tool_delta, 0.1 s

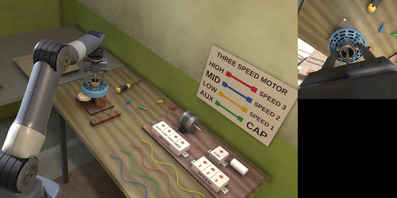R -158 735 1076, 1 100 2, 98 -2 18, 73. Base. Camera 869, 9 60 80, 99 -14 0

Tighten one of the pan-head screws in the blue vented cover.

R496500477500500499460
